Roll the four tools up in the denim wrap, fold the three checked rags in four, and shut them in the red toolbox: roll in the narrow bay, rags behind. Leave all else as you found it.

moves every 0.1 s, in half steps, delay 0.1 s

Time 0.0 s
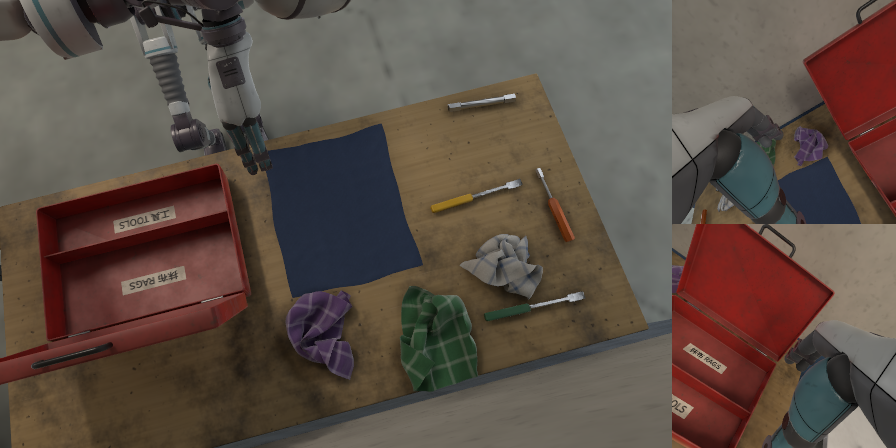C573 R319713344501600501530500405119t521486652i530630654m506630655e221701426 L458694356499600500469500595119t521514652i530370654m506370654e534690443

hold
B499501500
B498504500
B496509500
B494513500
B491517500
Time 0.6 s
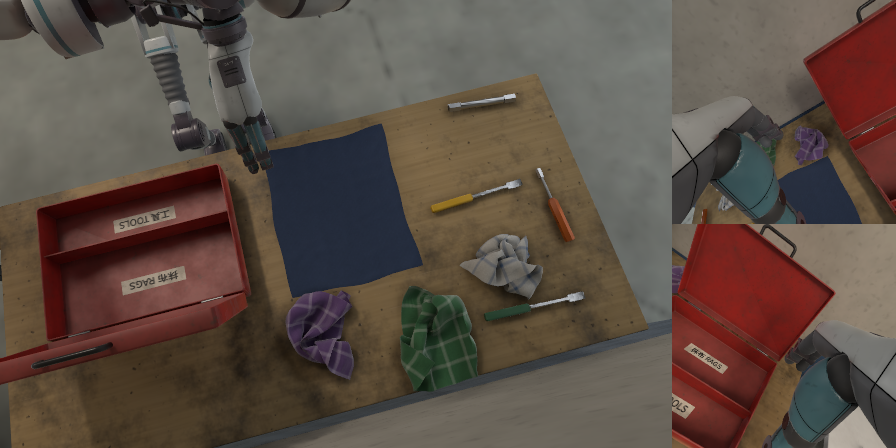C573 R320713345501600501530500405119t521486652i530630654m506630655e222701427 L458694357500600500469499595119t521514652i530370654m506370654e535690444

B489521500
B487526500
B485529500
B484532500
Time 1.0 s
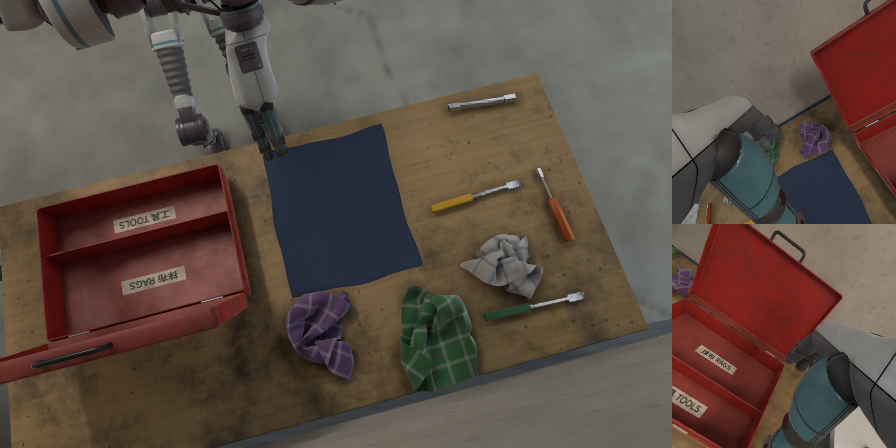C573 R327713351501600501530500405119t521486652i530630654m506630655e229701433 L465694364500600500469499595119t521514652i530370654m506370654e542690450

B482534500
B481536500
B480538501
B480540501
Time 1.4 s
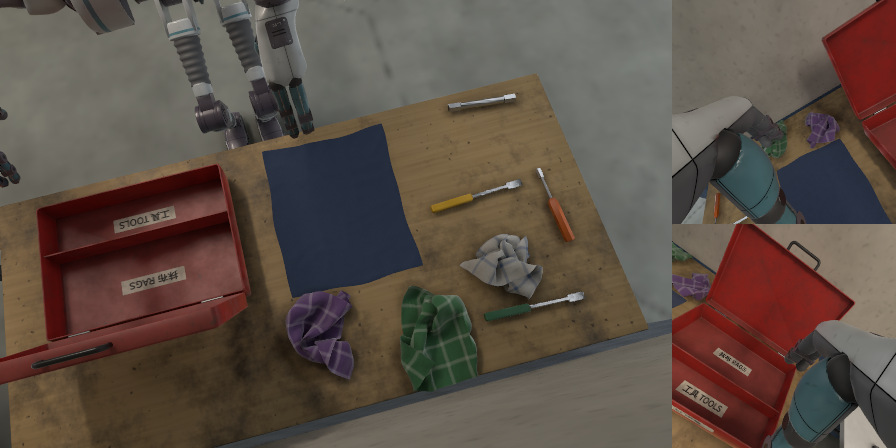C573 R338713362501600501530500405119t521486652i530630654m506630655e239701444 L477694375499600500469499595119t521514652i530370654m506370654e552690461

B480541500
B480541500
B479540500
B479539500
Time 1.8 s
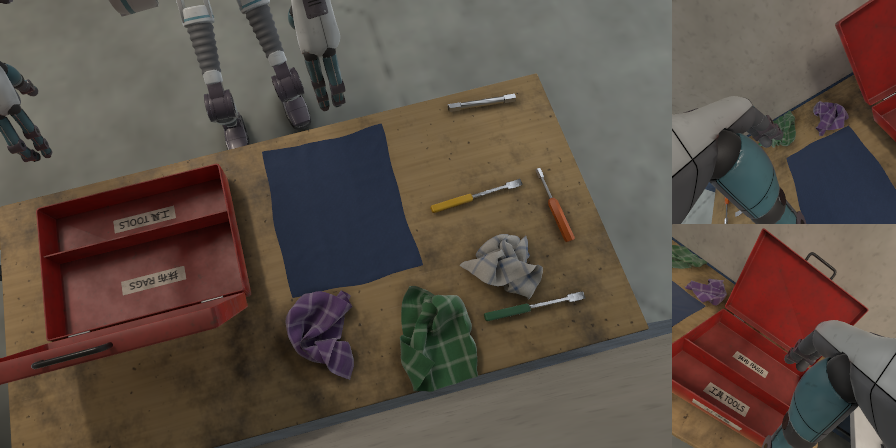C573 R352713375501600501530500405119t521486652i530630654m506630655e253701457 L490694388499600500469500595119t521514652i530370654m506370654e566690474

B480538500
B481537500
B482535501
B484532500
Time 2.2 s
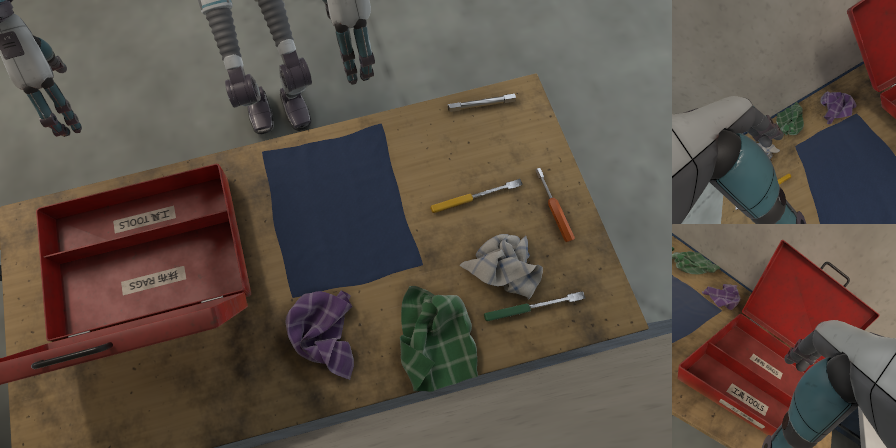C573 R364713388501600500530500405119t521486652i530630654m506630655e265701470 L503694401499600500469500595119t521514652i530370654m506370654e578690487

B486529500
B487526500
B488522500
B490518500
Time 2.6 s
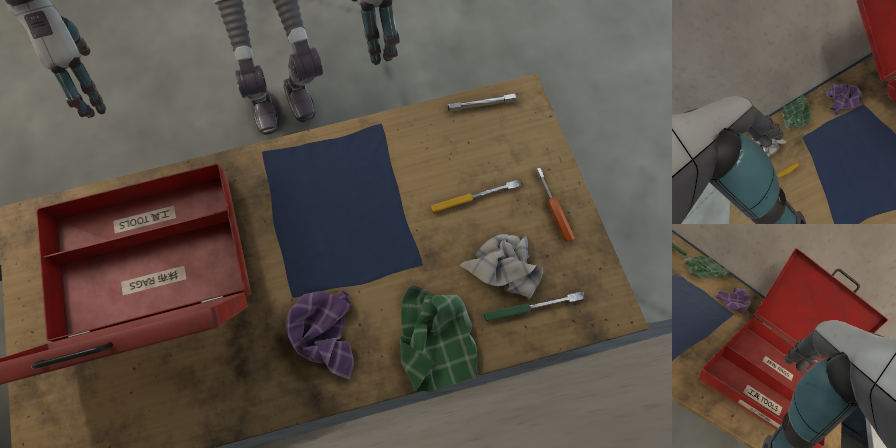C573 R374713397501600500530500405119t521486652i530630654m506630655e275701479 L513694410499600500469500595119t521514652i530370654m506370654e588690497

B493514500
B495510500
B498506500
hold
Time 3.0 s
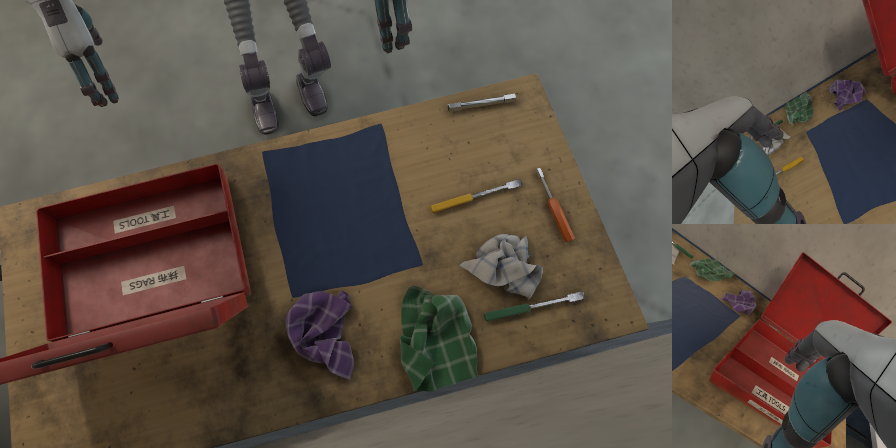C573 R380713403501600500530500405119t521486652i530630654m506630655e281701484 L518694416499600500469500595119t521514652i530370654m506370654e594690502

hold
hold
hold
hold
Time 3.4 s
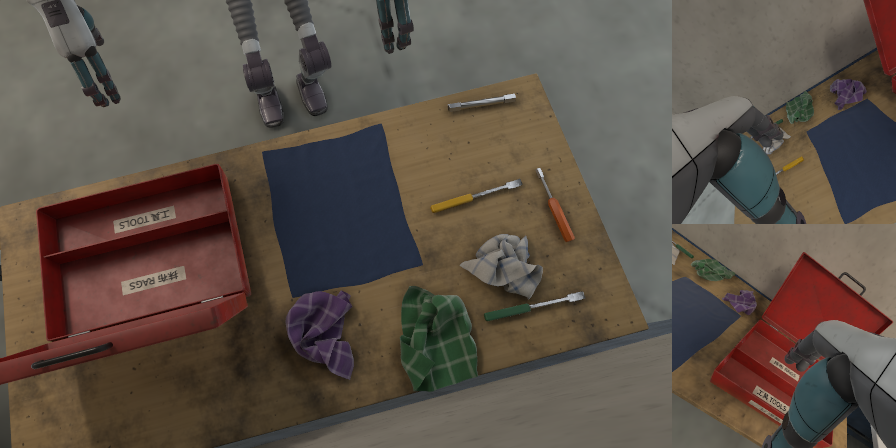C573 R380713402501600501530500405119t521486652i530630654m506630655e281701484 L518694415499600500469500595119t521514652i530370654m506370654e594690502

hold
hold
hold
L506506502t500499501i500501501m500502500
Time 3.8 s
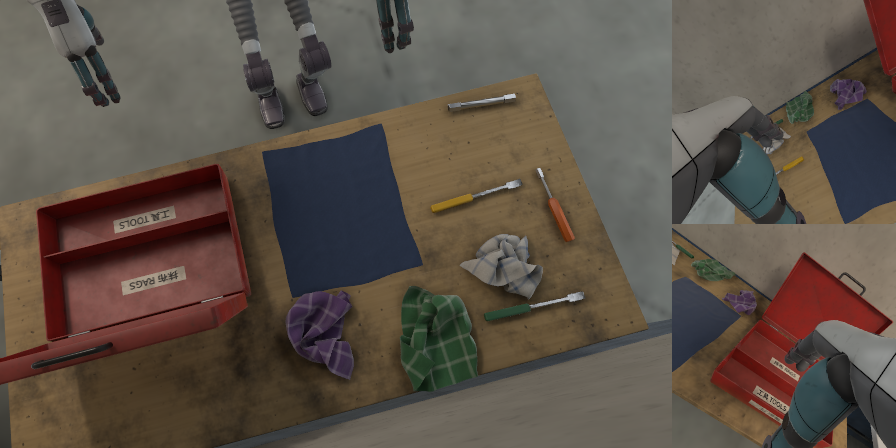C573 R380713403501600501530500405119t521486652i530630654m506630655e281701484 L518694415499600500469500595119t521514652i530370654m506370654e594690502

L515516503t500495501i500505501m500505500
L530532506500502500500t500492501i500508501m500508500
L546548507500504500500t500489501i500509500m500510500
L558560511500504500500t500488501i500505499m500511500
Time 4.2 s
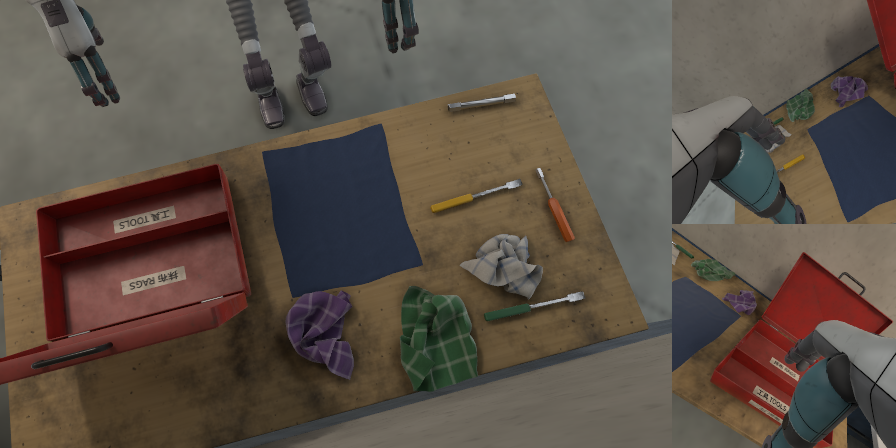C573 R379713403501600501530500405119t521486652i530630654m506630655e281701484 L522699416500600500470500595110t521509653i530381657m506376654e596693504

L564566513500504500500i500503498m500511500
L566570514500504500500i500504499m500511500e536550564
L567570512500504500500t500499498i500507499m500511500
L567570512500504500500t500496499i500509500m500511500
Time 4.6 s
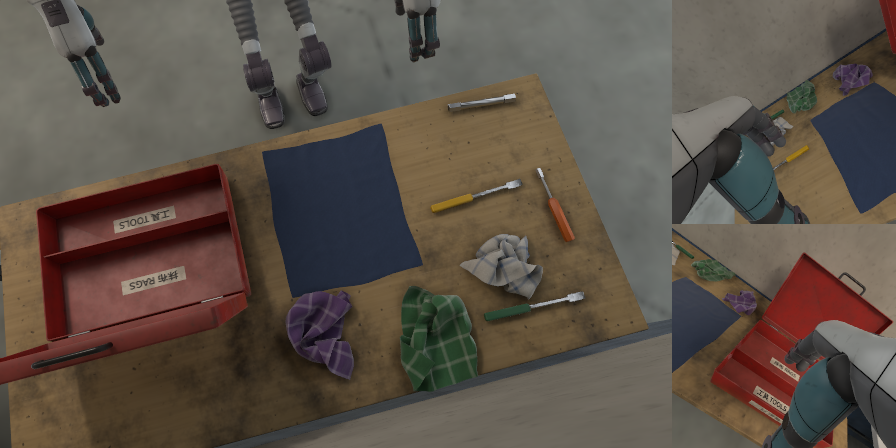C573 R380713403501600501530500405119t521486652i530630654m506630655e281701484 L535712419500600500473500596089t521498654i530386655m506390654e604703515

L564572513500504500500t500492500i500510500m500511500
L565570511500504500500t500490500i500511500m500511500
L567570512500504500500t500489500i500511500m500505500
L567570512500504500500t500490500i500505500m500505500e516538572
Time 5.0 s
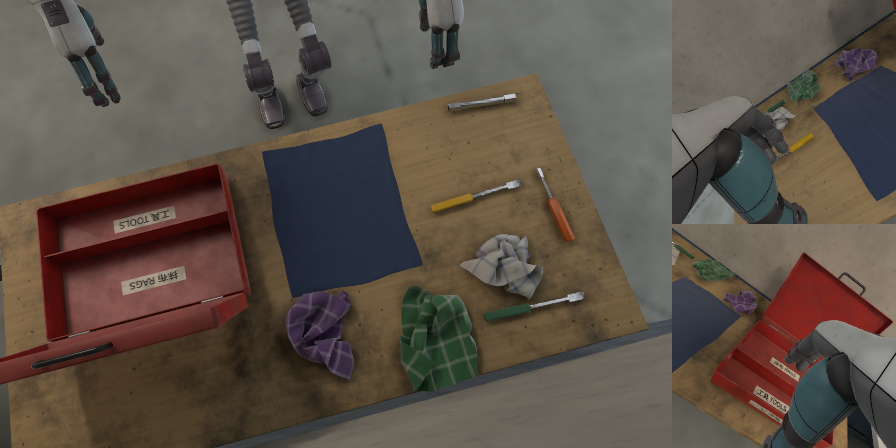C573 R380713403501600501530500405119t521486652i530630654m506630655e281701484 L548727421500600500476500597067t521489654i530399655m506404654e609714528

L566570514500504500500t500490500i500505500m500502500
L564570513500504500500t500499500
L565570511500504500500t501490499i500510499m500505499
L567570512t500500499i500502500m500501500
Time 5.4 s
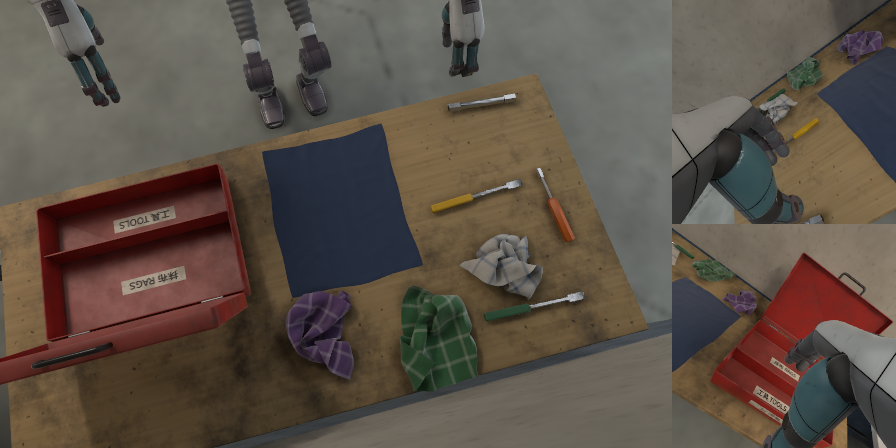C573 R380713403501600501530500405119t521486652i530630654m506630655e281701484 L562741424500600500479500598054t522480654i530405655m506407654e612722542

L567570512500504500500t500497500i500502500
L567572512t499501500i500497500m500498500
L567570512500504500500
L564570513500504500500m500499500
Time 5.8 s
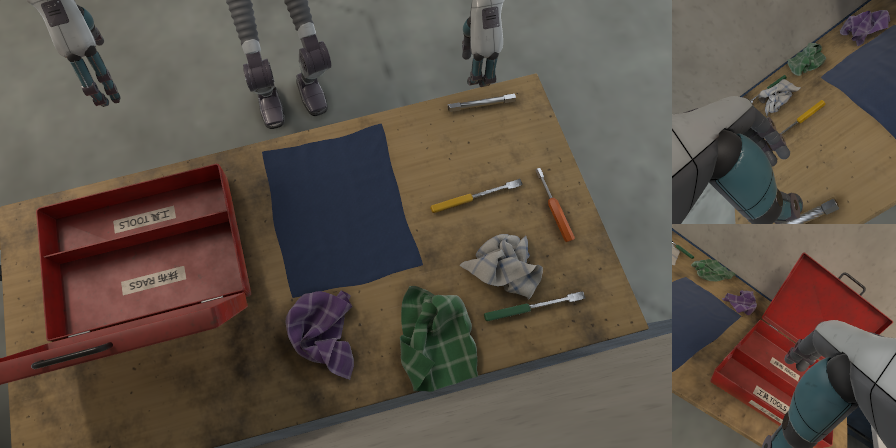C573 R380713403501600501530500405119t521486652i530630654m506630655e281701484 L577758427500600501481499598049t521477653i530408654m506407654e612729557

L564568513498504499500
L560564512498504499500
L551556511
L535540505
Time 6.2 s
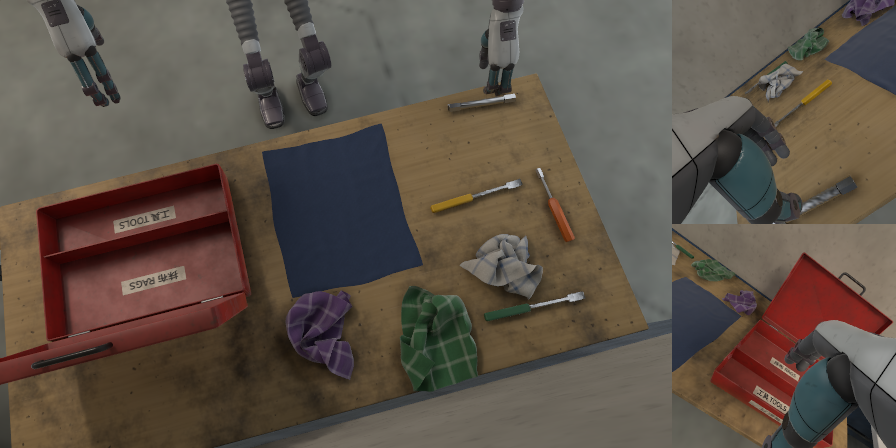C573 R380713403501600501530500405119t521486652i530630654m506630655e281701484 L588769429500600500484500599050t521477653i530407654m506407654e612731564

L522524503
L509510501500502500500
hold
hold
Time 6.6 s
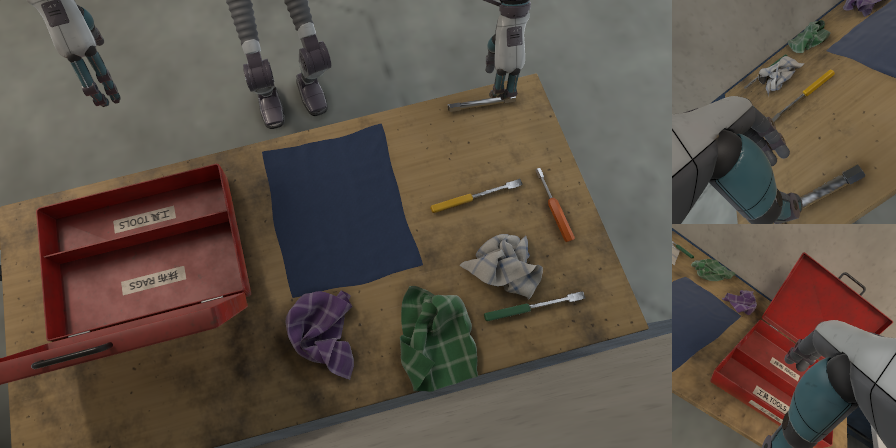C573 R380713403501600501530500405119t521486652i530630654m506630655e281701484 L592774430500600500485500599050t521477653i530407654m506407654e611732567

hold
L500506500
L500514500
L502526501
L501536503
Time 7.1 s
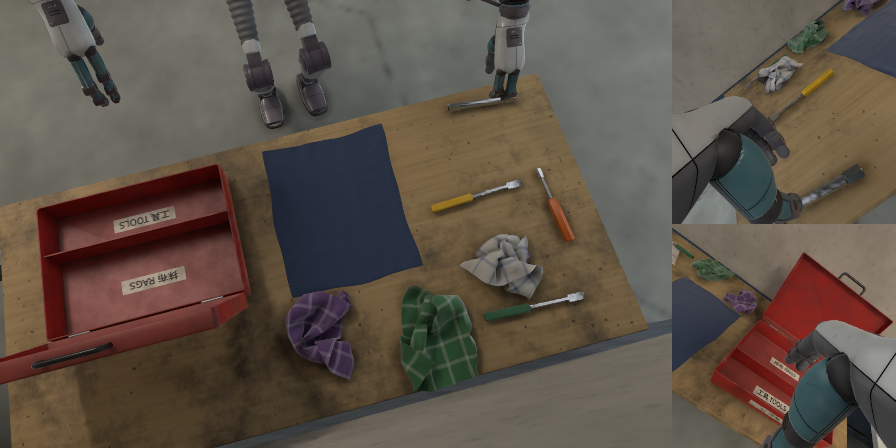C573 R380713403501600501530500405119t521486652i530630654m506630655e281701484 L592775430500600500485500599050t521477653i530407654m506407654e611732567

L501548503
L502554501
L501558503500498500500
L501558503
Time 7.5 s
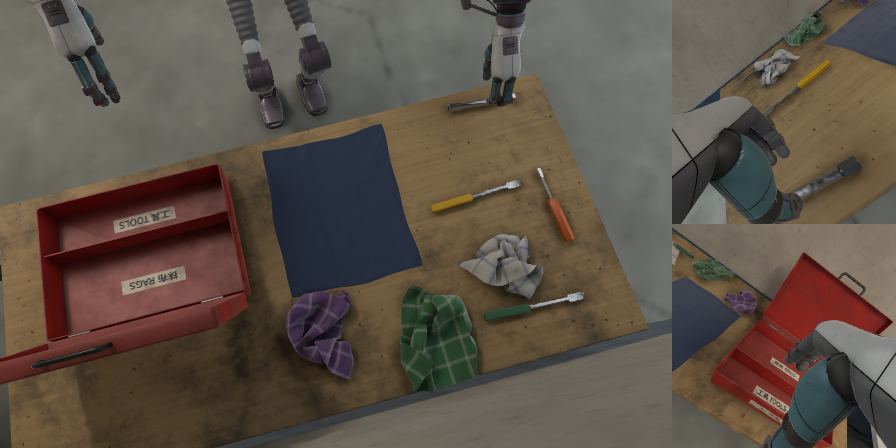C573 R380713403501600501530500405119t521486652i530630654m506630655e281701484 L593784430500600500485500599050t521477653i530407654m506407654e611733568

L501552503
L502544501
L502532501
L500520500
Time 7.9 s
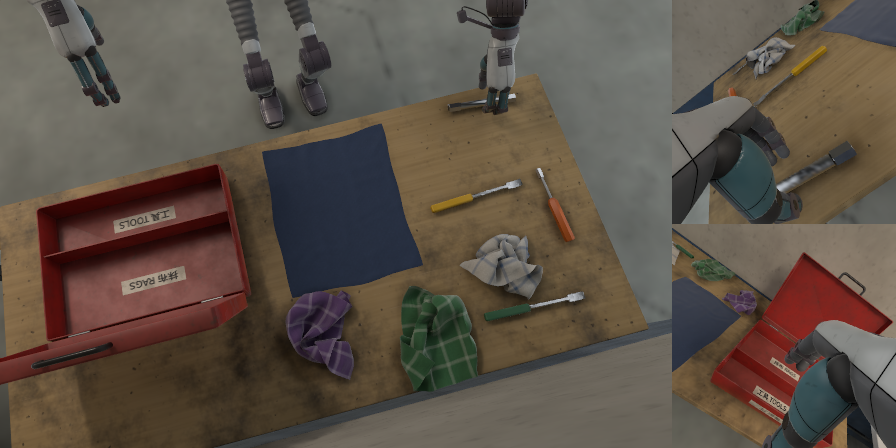C573 R380713403501600501530500405119t521486652i530630654m506630655e281701484 L593795431500600500484500599050t521477653i530407654m506407654e611735568

hold
hold
L500500500
hold
hold
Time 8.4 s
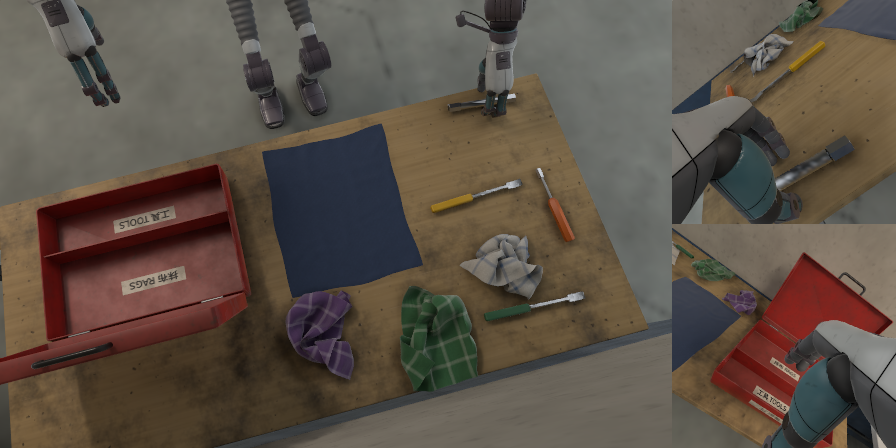C573 R380713403501600501530500405119t521486652i530630654m506630655e281701484 L593797431500600500484500599050t521477653i530407654m506407654e611735568

L500502500
L500506500
L500508500
L500508500
L500508500
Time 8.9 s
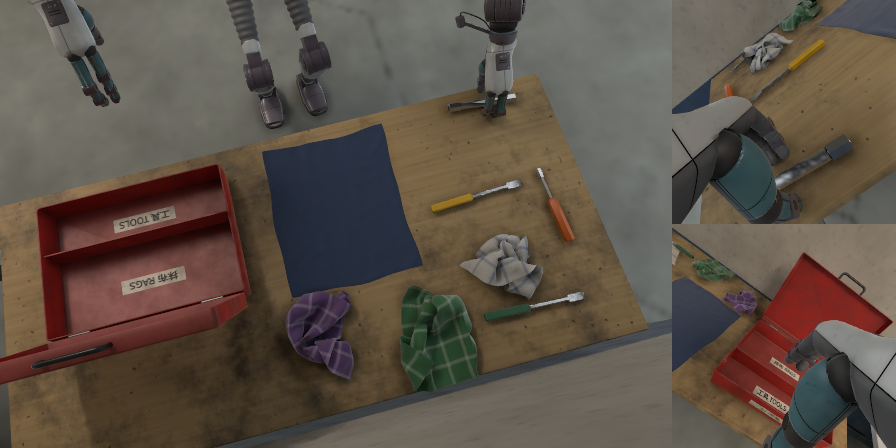C573 R380713403501600501530500405119t521486652i530630654m506630655e281701484 L593799431500600500484500599050t521477653i530407654m506407654e611735568

L500508500
L500506500
L500506500
L500508500
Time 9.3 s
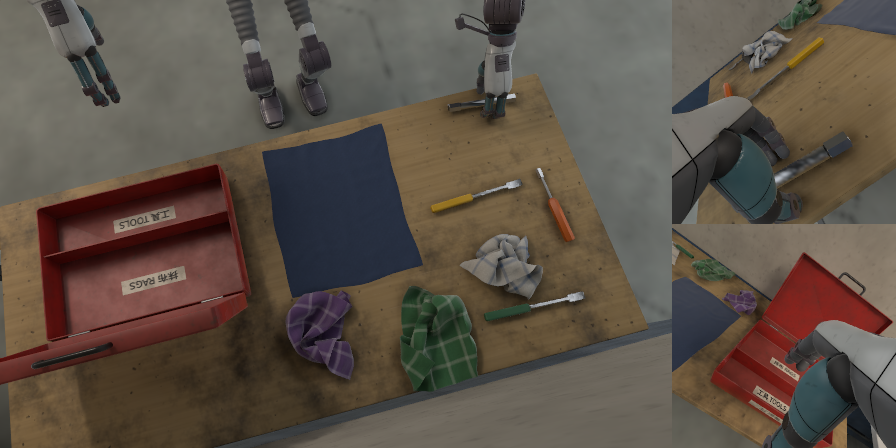C573 R380713403501600501530500405119t521486652i530630654m506630655e281701484 L593800431500600500484500599050t521477653i530407654m506407654e611736568

L500500500
hold
hold
hold
